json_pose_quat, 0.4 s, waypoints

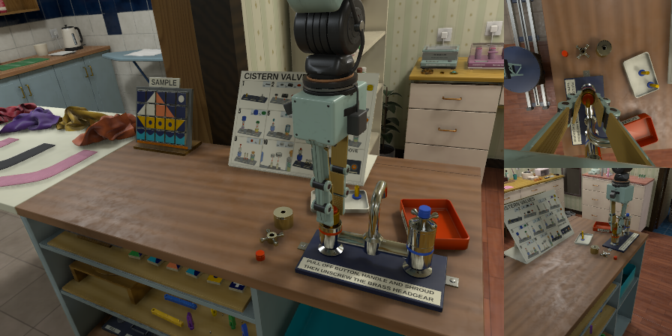R 745 -146 977, 0 0 -100, 97 -22 0, 32. Camera 141 -331 1399, 77 45 -46, 46 -88 -10
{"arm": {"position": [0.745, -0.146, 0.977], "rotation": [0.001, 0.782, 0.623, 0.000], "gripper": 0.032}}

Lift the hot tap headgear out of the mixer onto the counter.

{"arm": {"position": [0.745, -0.145, 0.977], "rotation": [0.001, 0.536, 0.844, 0.000], "gripper": 0.023}}
